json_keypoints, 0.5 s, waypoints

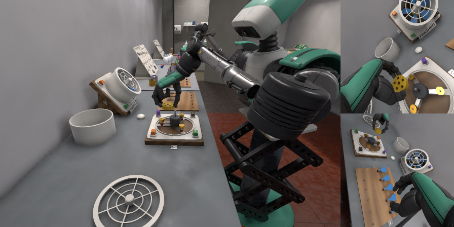R 305 -357 1053, 1 1 -100, 83 56 1, 26, tips 15 26 124, 24 67 125, 6 67 125, -10 41 66, -22 39 60. L 470 45 984, 1 0 -100, -97 26 -1, 39, tips 15 -20 124, 24 -74 126, 6 -74 125, -10 -43 57, -22 -41 52. Camera 523 656 1237, -9 -90 -43, -99 11 -1
{"right": {"points": [303.9, -357.9, 1172.8, 285.8, -370.0, 1052.6, 323.9, -344.4, 1053.0], "thumb": [15.3, 26.0, 124.1], "index": [24.2, 67.2, 125.2], "middle": [6.4, 66.6, 124.8], "ring": [-10.2, 40.6, 65.7], "little": [-21.7, 38.8, 59.8]}, "left": {"points": [468.4, 45.2, 1104.2, 441.0, 53.1, 984.0, 498.1, 37.7, 984.5], "thumb": [15.3, -19.5, 124.4], "index": [23.8, -73.6, 125.5], "middle": [6.4, -73.7, 125.3], "ring": [-10.0, -42.5, 57.3], "little": [-21.6, -41.4, 52.1]}}

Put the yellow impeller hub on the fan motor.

{"right": {"points": [303.9, -357.9, 1172.7, 285.8, -370.0, 1052.4, 324.0, -344.3, 1052.9], "thumb": [14.7, 25.4, 124.5], "index": [24.2, 67.8, 125.1], "middle": [6.5, 66.8, 124.8], "ring": [-10.4, 40.6, 65.6], "little": [-21.3, 39.3, 60.2]}, "left": {"points": [439.3, 26.5, 1088.2, 418.2, 33.0, 968.1, 461.3, 20.8, 968.2], "thumb": [16.1, -27.4, 123.4], "index": [23.0, -70.4, 125.2], "middle": [6.4, -70.7, 124.3], "ring": [-9.9, -41.7, 58.4], "little": [-20.8, -40.6, 52.5]}}
